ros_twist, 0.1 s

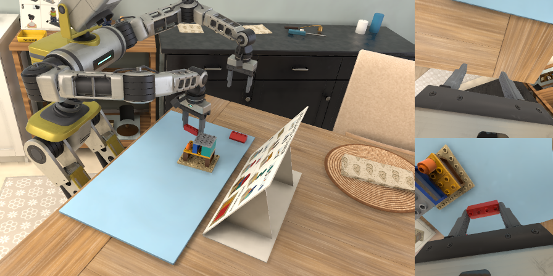R 406 96 70, 0 0 -100, -95 30 0, 63. L 488 383 131, 0 0 -100, -99 12 0, 73. Base. Camera 796 -969 835, -24 78 -58, 93 35 8

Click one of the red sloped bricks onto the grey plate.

right_twist: {linear: {x: 0.052, y: -0.051, z: 0.125}, angular: {x: 0.01, y: 0.06, z: -0.66}}
right_gripper: {position: 0.053}
left_twist: {linear: {x: 0.000, y: 0.000, z: 0.000}, angular: {x: 0.00, y: 0.00, z: 0.00}}
left_gripper: {position: 0.073}
cmd_vel: {linear: {x: 0.000, y: 0.000}, angular: {z: 0.00}}
